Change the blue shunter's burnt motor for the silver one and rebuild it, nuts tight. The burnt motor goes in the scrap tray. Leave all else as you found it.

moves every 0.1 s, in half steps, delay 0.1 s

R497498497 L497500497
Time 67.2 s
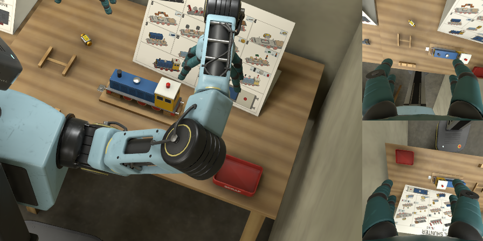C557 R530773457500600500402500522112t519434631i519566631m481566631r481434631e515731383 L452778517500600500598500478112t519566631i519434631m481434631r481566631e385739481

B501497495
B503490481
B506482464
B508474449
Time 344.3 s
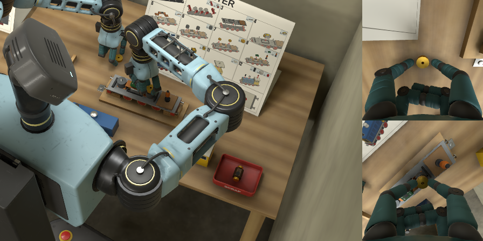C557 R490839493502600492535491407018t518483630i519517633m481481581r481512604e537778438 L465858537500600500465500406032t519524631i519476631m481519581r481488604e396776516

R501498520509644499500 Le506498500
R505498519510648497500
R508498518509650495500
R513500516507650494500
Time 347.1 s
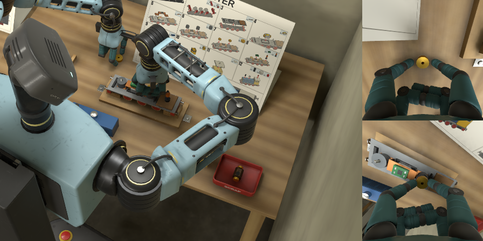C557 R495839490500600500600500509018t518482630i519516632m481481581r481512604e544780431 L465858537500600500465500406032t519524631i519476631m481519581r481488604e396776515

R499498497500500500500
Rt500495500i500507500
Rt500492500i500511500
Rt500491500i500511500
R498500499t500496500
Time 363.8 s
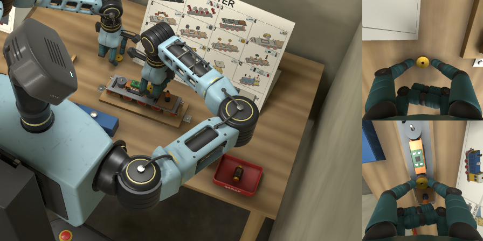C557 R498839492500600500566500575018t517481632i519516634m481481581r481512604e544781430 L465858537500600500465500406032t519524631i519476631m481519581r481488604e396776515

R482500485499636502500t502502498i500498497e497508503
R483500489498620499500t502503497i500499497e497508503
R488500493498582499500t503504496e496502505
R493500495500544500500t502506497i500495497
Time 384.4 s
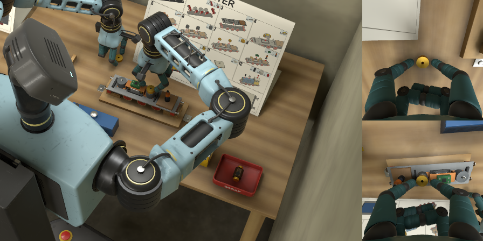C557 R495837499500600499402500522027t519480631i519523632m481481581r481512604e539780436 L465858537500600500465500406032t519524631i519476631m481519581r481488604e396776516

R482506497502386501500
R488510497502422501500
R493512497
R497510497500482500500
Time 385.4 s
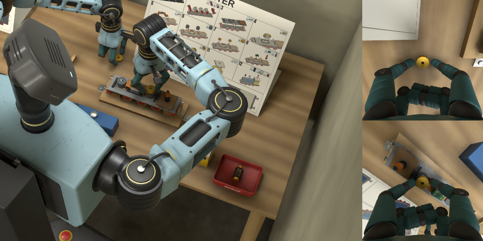C557 R493840499500600500405499469027t519480631i519523632m481481581r481512604e538782437 L465858537500600500465500406032t519524631i519476631m481519581r481488604e396776515

Rt499507500
Rt499509499i500492499
Rt498510498i500488498
Rt499511497i500487498
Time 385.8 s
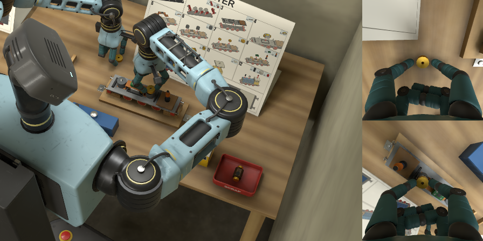C557 R493839499500600500405500469020t518482632i519519632m481481581r481512604e538782437 L465858537500600500465500406032t519524631i519476631m481519581r481488604e396776516

Rt500511495i500485496
Rt501512494i500482494
Rt502512493i500481493
hold
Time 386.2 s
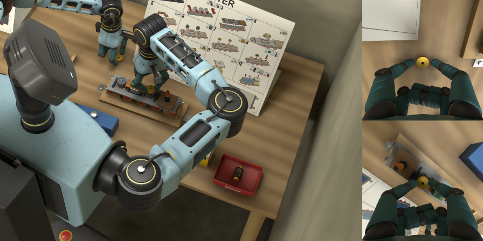C557 R493839499499600500405499469018t518483631i519518633m481481581r481512604e538782437 L465858537500600500465500406032t519524631i519476631m481519581r481488604e396776516

hold
hold
R503498499501520498500
R504498500501538498500e500494500
R509498499501558498500
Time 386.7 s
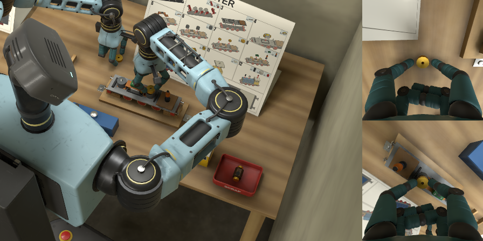C557 R493839499500600500403500477018t520483630i519517633m481481581r481512604e538782437 L465858537500600500465500406032t519524631i519476631m481519581r481488604e396776516

R510498497501568498500
R511500498500574500500
R512500496500576500500
R510500495500576500500
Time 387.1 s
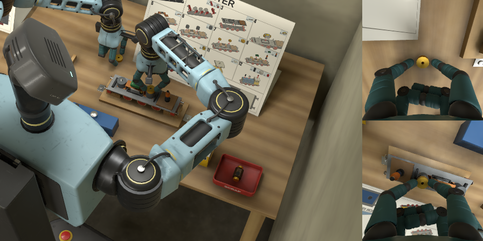C557 R495839499500600500401500516018t519483630i519517633m481481581r481512604e539782436 L465858537500600500465500406032t519524631i519476631m481519581r481488604e396776515

R511500494501578498500
R509500493501578498500e507496492
R510500491501578498500
R510500491500576500500
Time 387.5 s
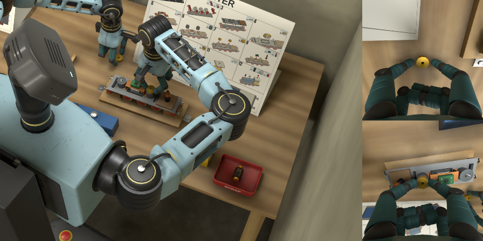C557 R497839498500600500417500556018t519483630i519517633m481481581r481512604e540782435 L465858537500600500465500406032t519524631i519476631m481519581r481488604e396776515

R508500490500576500500
R507500488500576500500
R507500488500578500500
R505500487500578500500
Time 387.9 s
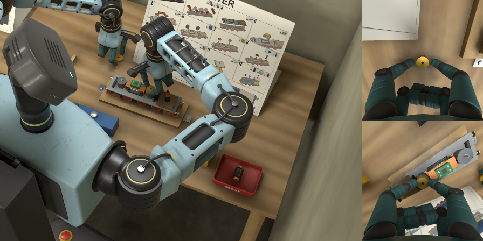C557 R498839497500600500448500586017t519483630i519517633m481481581r481512604e541782433 L465858537500600500465500406032t519524631i519476631m481519581r481488604e396776515

R505500487500578500500
R503500486501576498500
R501500486501576498500e507496492
R501500486500578500500e507496492
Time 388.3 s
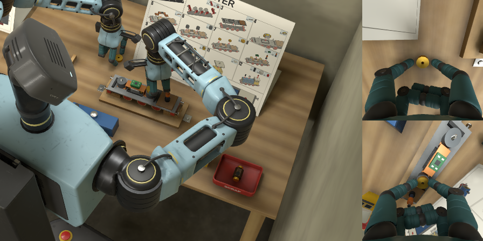C557 R499839495500600500489500599017t519484629i519517633m481481581r481512604e543783432 L465858537500600500465500406032t519524631i519476631m481519581r481488604e396776515

R499500487502578501500e504502495
R499500487500578500500e505504493
R497500486500578500500
R494500487500578500500
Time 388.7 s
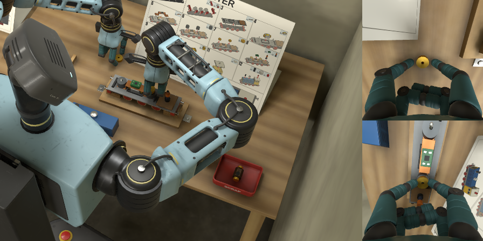C557 R499839493500600500532500595017t519484629i519517633m481481581r481512604e544783431 L465858537500600500465500406032t519524631i519476631m481519581r481488604e396776515

R494500487500576500500
R494500489500572500500
R495500491500562500500
R496500494500544500500
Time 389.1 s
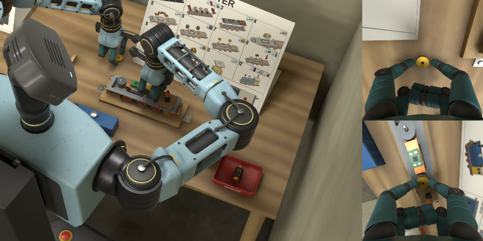C557 R498839491500600500566500575017t519484629i519517633m481481581r481512604e544784430 L465858537500600500465500406032t519524631i519476631m481519581r481488604e396776515

hold
R501500498500498500500
R501500498500492500500
hold
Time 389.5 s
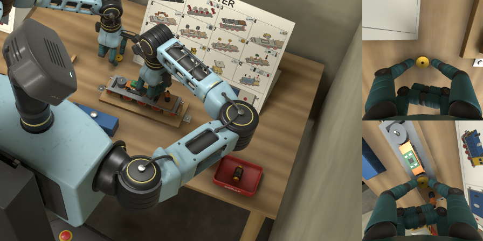C557 R497839491500600500571500570017t519484629i519518633m481481581r481512604e544785430 L465858537500600500465500406032t519524631i519476631m481519581r481488604e396776515

hold
hold
Rt500497500i500503500
Rt500494500i500506500
Rt500492500i500508500
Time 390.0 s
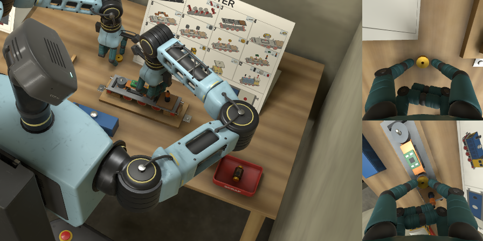C557 R497839491500600500570500571020t519483629i519519633m481481581r481512604e544785430 L465858537500600500465500406032t519524631i519476631m481519581r481488604e396776515

hold
Rt500499501i500501499
Ri500498499
Rt500501501i500498498
hold
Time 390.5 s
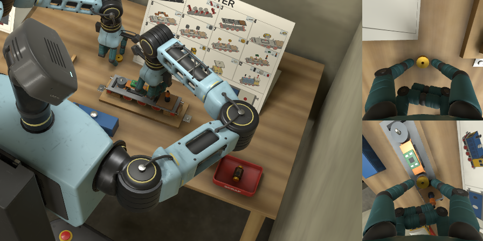C557 R498839491500600500570500571029t518477631i519523631m481481581r481512604e544785430 L465858537500600500465500406032t519524631i519476631m481519581r481488604e396776516

Rt499500501i500499499
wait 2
Lt500493500i500510500
hold
Li500509500
Lt500497500i500506500
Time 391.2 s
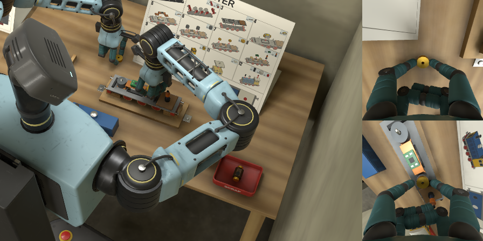C557 R498839491500600500570500571029t518477631i519523631m481481581r481512604e544785430 L465858537500600500465500406021t519519631i519482632m481519581r481488604e396776516

Lt500495499i500509499
Lt500493499i500513498
Lt500491499i500514497
Lt500490498i500517495
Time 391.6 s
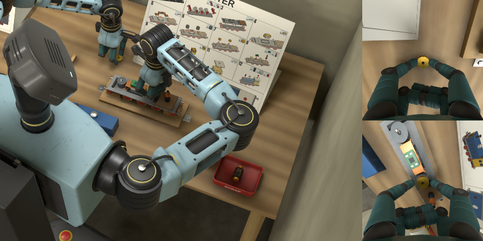C557 R498839491500600500570500571029t518477631i519523631m481481581r481512604e544785430 L465858537500600500465500406019t519518632i519483633m481519581r481488604e396776515

Lt500489496i500517493
Lt500488495i500516494
hold
hold
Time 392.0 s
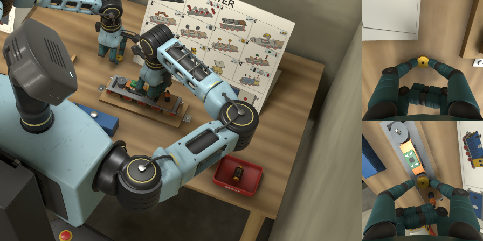C557 R498839491500600500570500571029t518477631i519523631m481481581r481512604e544785430 L465858537500600500465500406018t519517632i519483633m481519581r481488604e396776516

R500490500
R500480500
R498468499
R499460497
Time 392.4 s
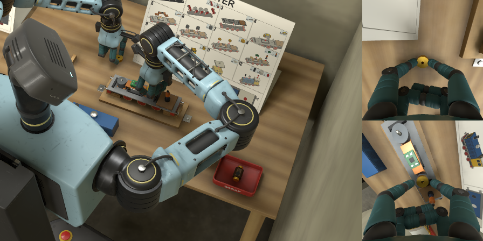C557 R498837491500600500570500571029t518477631i519523631m481481581r481512604e544784430 L465858537500600500465500406018t519517631i519483633m481519581r481488604e396776516

R499458497
R499462497
R499474497
hold
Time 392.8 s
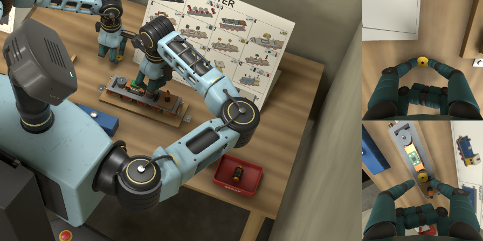C557 R497831491500600500570500571029t518477631i519523631m481481581r481512604e544781430 L465858537500600500465500406018t519517631i519483633m481519581r481488604e396776516

hold
hold
hold
R508494490500492500500t500486494i500518494m500522530r500483509 L499486497
R516490481500482500500t500475500i500525500m500562550r500448528 L499472497500498500500
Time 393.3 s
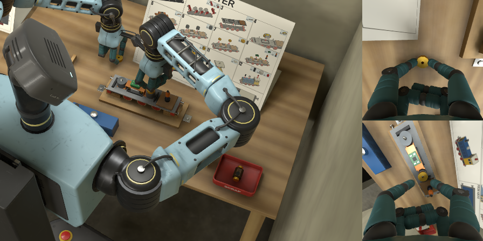C557 R497830491500600500570500571029t518477631i519523631m481481581r481511604e544781430 L465858537500600500465500406018t519517631i519483633m481519581r481488604e396776516

R524488471500460500500m500564550r500446526 L500456496500486500500
R527490463500438500500m500554537r500460512 L500446489500470500500
R531494460500414500500m500533507r500478502e525490465 L499446480500440500500
R533496459500396500500 L500452472500410500500
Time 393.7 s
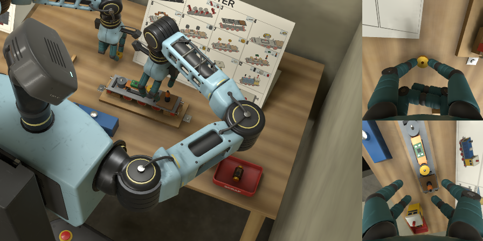C557 R501829487500600500551500586077t518453631i519546631m481537631r481460631e548780425 L465851537500600500474500403018t519517631i519483633m481519581r481488604e394772516

R535496460498386499500 L502460467500390500500
R536496458498380499500m500503500 L506466462500380500500
R536498458498380499500 L509470461500376500500e508472497
R534500457498378499500 L512472459500376500500
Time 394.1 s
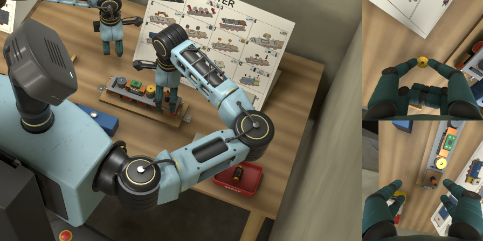C557 R506828481500600500499500600078t518453631i519547631m481546631r481453631e552780419 L465845532500600501525500403018t519517631i519483633m481519581r481488604e393769515

R534500457498378499500 L515474461500374500500
R534500457498378499500 L518476460498374499500
R534500457500380500500 L519476462498374499500
R533500459500380500500e518494449 L520478465500376500500
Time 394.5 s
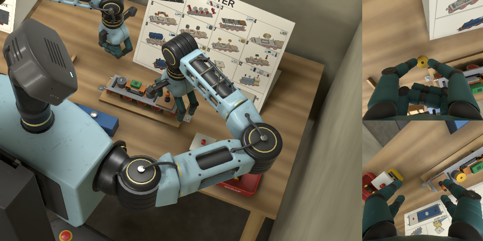C557 R513828474500600500430500571078t518453631i519547631m481547631r481453631e556780409 L468841525500600500586500450018t519517631i519483633m481519581r481488604e395765515

R533502459500380500500 L521480468500376500500e526480493
R534502457499378497500 L522480470500376500500e527474491
R534502457498378499500 L522480472500374500500
R533504459498378499500 L523482475500374500500
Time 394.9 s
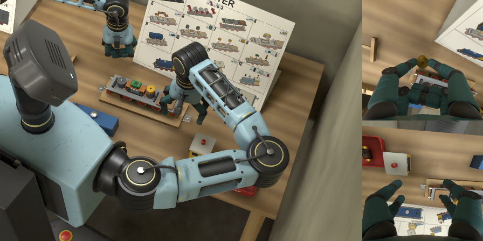C557 R518829468500600501402500519078t518453631i519547631m481547631r481453631e558778403 L471838521500600500600500508018t519517631i519483633m481519581r481488604e398762514

R533504459498378499500 L520484478500374500500
R533506459499380497500 L518484481500374500500
R533506459501382498500 L515484484500376500500
R531508460500388500500 L513486484500376500500
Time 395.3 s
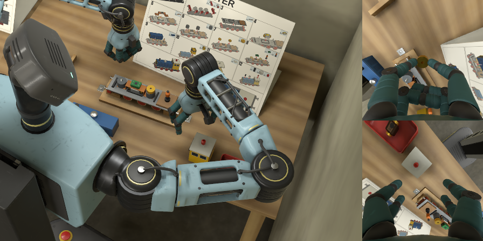C557 R525830461500600500416500446078t518453631i519547631m481547631r481453631e560779392 L475835517500600500564500577018t519517631i519483633m481519581r481488604e402758512

R529510464498406499500 L510486487501376498500
R526512467498424499500 L508488486501374498500e515476489
R521514474499448497500 L503488486500374500500e513474488
R515516478500466500500 L501488487500374500500e511474487
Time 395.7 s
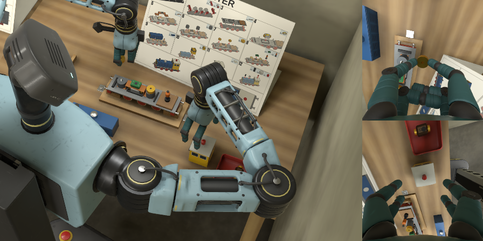C557 R530832455500600500454500411078t518453631i519547631m481547631r481453631e560779384 L477833515500600500499500600018t519517631i519483633m481519581r481488604e404754510

L498490484500378500500e509474488
R503506493 L494492483500384500500
L494492483500400500500
L493496480498418499500
